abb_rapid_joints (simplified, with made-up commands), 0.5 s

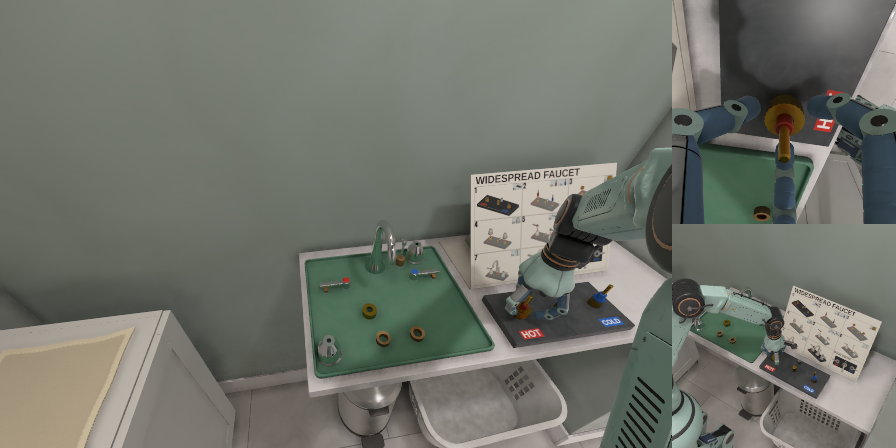R joints 38 19 104 8 50 157, 362 -289 59, 0 0 -100, -94 34 0, 45, tips 0 -31 146, 27 15 146, -26 16 146. Torso joints 235. Base. Camera 60 196 604, 77 -12 -63, -16 -99 0
MoveAbsJ [38.0,18.9,103.8,7.9,49.9,157.0], v10, fine, tool0;
g_MoveTo 45.1;
Set_thumb [0.0,-30.7,145.9];
Set_index [26.7,15.0,146.2];
Set_middle [-25.9,15.9,146.0];
Set_torso [235.1];
Set_base [0.0,0.0,0.0];

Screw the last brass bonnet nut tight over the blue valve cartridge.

MoveAbsJ [37.1,12.8,101.3,6.8,58.4,145.5], v150, fine, tool0;
g_MoveTo 45.4;
Set_thumb [0.0,-30.5,146.9];
Set_index [27.3,14.8,145.9];
Set_middle [-26.8,16.0,146.1];
Set_base [-0.1,0.1,0.0];
